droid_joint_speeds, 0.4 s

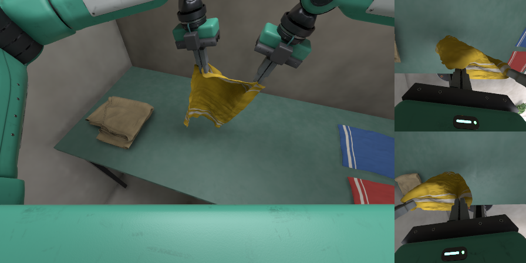R joints 119 51 -103 116 112 -77 82, 508 -177 1215, 9 22 -97, -30 -92 -24, 2. L joints 103 20 -86 92 110 -86 54, 559 -21 1211, -7 -23 -97, -32 -92 24, 3. Torso joints 716. Base. Head 0 55. Camera 125 -1 1497, 57 0 -82, 0 -100 0

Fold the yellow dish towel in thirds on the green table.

[-0.05, -0.36, 0.02, -0.18, 0.01, 0.10, 0.04, 1.00, -0.01, 0.30, 0.00, 0.14, -0.01, -0.05, -0.03, 0.97, 0.001, -0.025, -0.074, -0.113, 0.00, 0.00]
